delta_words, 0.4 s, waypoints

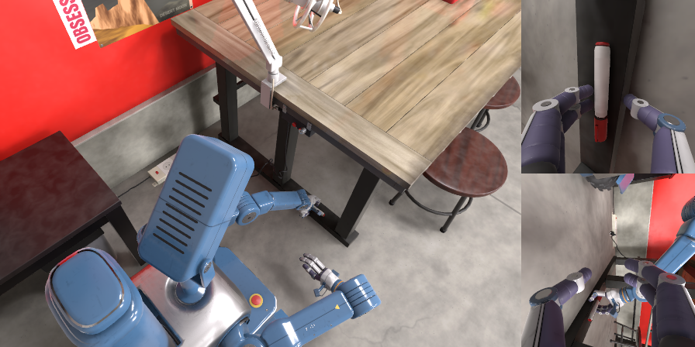R 225 1318 507, -68 25 69, -18 -97 18, 46, tips 0 -32 145, 12 31 147, -12 31 147. L 295 1444 834, 36 87 33, -60 49 -64, 42, tips 0 30 145, 12 -29 147, -12 -29 146. Camera 1491, 3 81 58, 100 -3 0

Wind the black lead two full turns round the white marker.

R close 1t500500501i500500500m500500500 L left 3 up 1 near 3 close 4t500499500i500505500m500505500
